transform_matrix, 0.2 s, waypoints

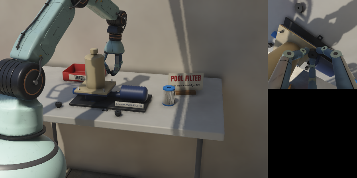R 545 1 878, -13 4 -99, 29 -95 -7, 22, tips 0 -18 146, 17 10 146, -17 10 146. Base. Camera -736 -735 1389, 83 41 -38, 44 -90 -1
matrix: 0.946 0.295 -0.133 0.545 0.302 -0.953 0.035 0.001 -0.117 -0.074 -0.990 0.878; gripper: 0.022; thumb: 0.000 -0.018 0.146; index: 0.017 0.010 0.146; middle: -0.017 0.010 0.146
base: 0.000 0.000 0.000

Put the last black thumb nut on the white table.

matrix: 0.831 0.541 -0.133 0.583 0.545 -0.838 -0.003 0.011 -0.113 -0.070 -0.991 0.851; gripper: 0.008; thumb: 0.000 -0.007 0.141; index: 0.003 0.004 0.139; middle: -0.003 0.002 0.138
